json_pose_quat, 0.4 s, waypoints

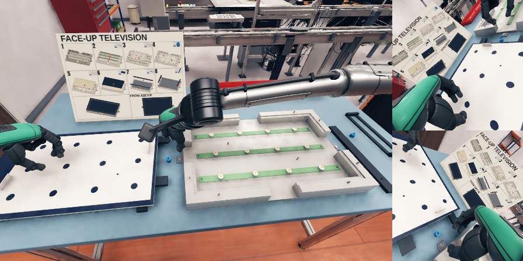R 446 14 80, 2 0 -100, 86 51 2, 30, tips 15 22 125, 24 68 126, 6 67 126, -10 40 66, -21 39 59. L 420 331 79, 1 -1 -100, -86 51 -2, 26, tips 15 -27 124, 24 -70 126, 6 -67 126, -9 -40 66, -22 -39 60. Base. Head -6 40. Camera 130 -9 447, 69 -8 -72, -10 -99 1
{"right": {"position": [0.446, 0.014, 0.080], "rotation": [0.008, 0.495, 0.869, 0.004], "gripper": 0.030, "thumb": [0.015, 0.022, 0.125], "index": [0.024, 0.068, 0.126], "middle": [0.006, 0.067, 0.126], "ring": [-0.010, 0.040, 0.066], "little": [-0.021, 0.039, 0.059]}, "left": {"position": [0.420, 0.331, 0.079], "rotation": [0.003, -0.494, 0.869, -0.009], "gripper": 0.026, "thumb": [0.015, -0.027, 0.124], "index": [0.024, -0.070, 0.126], "middle": [0.006, -0.067, 0.126], "ring": [-0.009, -0.040, 0.066], "little": [-0.022, -0.039, 0.060]}, "base": [0.000, 0.000, 0.000], "head": [-0.106, 0.694]}

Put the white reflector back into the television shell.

{"right": {"position": [0.453, 0.031, 0.080], "rotation": [0.007, 0.399, 0.917, 0.007], "gripper": 0.022, "thumb": [0.015, 0.027, 0.125], "index": [0.023, 0.064, 0.125], "middle": [0.006, 0.066, 0.125]}, "left": {"position": [0.415, 0.356, 0.079], "rotation": [0.002, -0.395, 0.919, -0.010], "gripper": 0.017, "thumb": [0.015, -0.031, 0.124], "index": [0.024, -0.064, 0.125], "middle": [0.006, -0.063, 0.125], "ring": [-0.009, -0.040, 0.065], "little": [-0.021, -0.039, 0.060]}, "head": [-0.104, 0.691]}
